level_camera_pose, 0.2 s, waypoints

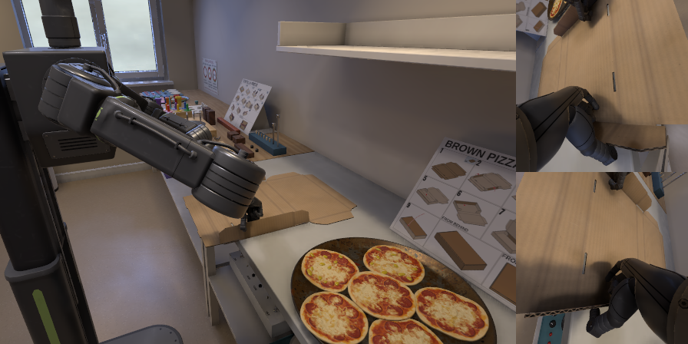R -27 505 751, 15 92 -36, 25 32 92, 32, tips 13 9 91, 13 70 91, 5 36 62, -9 34 56, -18 33 50. L -151 505 1011, -17 92 35, -86 -31 41, 31, tips 13 -9 91, 13 -70 91, 5 -37 62, -8 -34 55, -18 -33 50. Base. Camera 1380, 0 40 92, 100 0 0
R493626438515592464525532592032t500500500i500500500m500500500r500500500l500500500 L462626503483592535414469541031t500500500i500500500m500500500r500500500l500500500 B500500500

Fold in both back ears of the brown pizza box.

R499627442513589456524540588031t502501499 L468626506475589539418459540030t502499499m500500501r499500500l500500499
